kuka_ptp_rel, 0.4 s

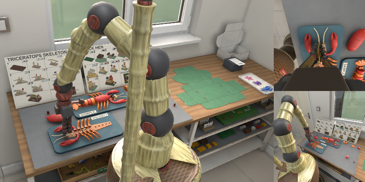R joints -15 12 41 102 0 25 -60, 486 125 70, 0 0 -100, 97 -25 1, 0. Torso joints 211. Base. Camera -407 604 1000, 56 -61 -56, -69 -72 9

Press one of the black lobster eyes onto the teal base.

PTP_REL {A1 2.23, A2 3.61, A3 -4.03, A4 -6.51, A5 0.83, A6 7.08, A7 -3.86}
GRIP(26.0)
